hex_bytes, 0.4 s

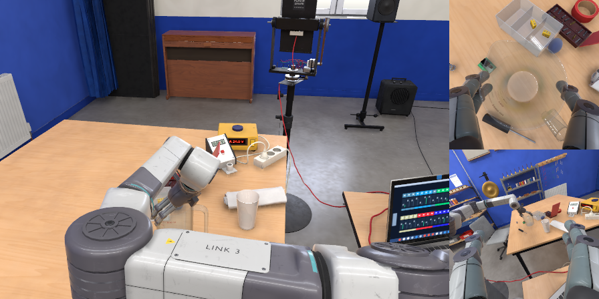R 536 345 601, -96 12 24, 27 27 93, 126, tips 0 -75 146, 12 74 147, -12 74 147. L -143 596 748, -37 83 41, 73 0 68, 109, tips 0 63 146, 12 -64 147, -12 -62 147. Camera 740, 0 47 88, 100 0 0

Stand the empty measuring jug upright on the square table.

8008007FF8008008000008008008008008008008008008007B07F48B2800800800412800800800800800800800800800
